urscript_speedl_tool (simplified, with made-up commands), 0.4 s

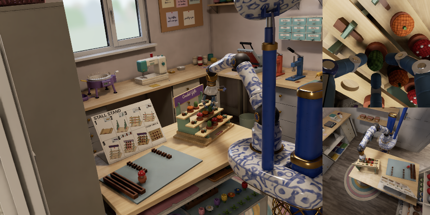R 261 694 1893, -8 100 5, -44 1 -90, 33, tips 0 -25 147, 21 12 147, -21 12 147. Base. Camera 1661, -3 33 94, 99 10 0

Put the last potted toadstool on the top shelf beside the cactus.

speedl(in_tool([-0.075, 0.174, -0.085, -0.06, -0.08, -0.28]), a=5)
rq_move(177)
set_thumb([0.000, -0.014, 0.000])
set_index([0.014, 0.009, 0.000])
set_middle([-0.014, 0.009, 0.000])
set_base([0.000, 0.000, 0.000])
